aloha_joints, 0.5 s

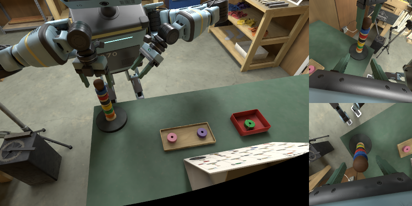R joints 135 36 -81 113 -70 102 -75, 422 -137 248, 0 0 -100, 43 90 0, 88. L joints 142 52 -101 133 -73 34 -1, 394 36 241, 14 -78 -61, -99 -17 -1, 62. Torso joints 385. Camera 992 -92 709, -63 21 -75, 36 93 -3
[2.480, 0.899, -1.760, 2.321, -1.281, 0.591, -0.024, 0.57, 2.359, 0.635, -1.407, 1.966, -1.219, 1.778, -1.303, 0.80, 0.385]

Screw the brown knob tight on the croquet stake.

[2.480, 0.900, -1.761, 2.322, -1.282, 0.590, -0.024, 0.57, 2.344, 0.629, -1.390, 1.965, -1.226, 1.791, -2.362, 0.46, 0.385]
